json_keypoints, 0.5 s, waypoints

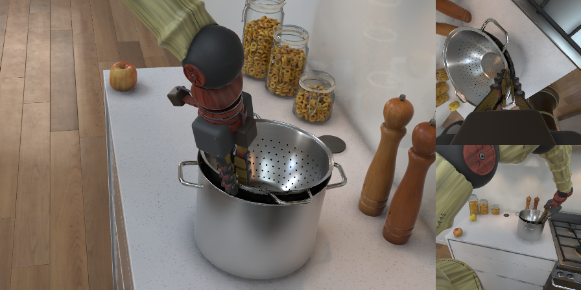R 771 215 213, 1 32 -95, 0 -95 -32, 6. Camera 1129 -479 833, -40 71 -58, 84 53 7
{"arm": {"points": [769.1, 176.7, 326.4, 770.8, 227.9, 217.1, 770.8, 203.1, 208.6]}}

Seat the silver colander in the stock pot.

{"arm": {"points": [768.3, 175.1, 327.8, 770.1, 240.6, 223.6, 770.3, 189.3, 205.5]}}
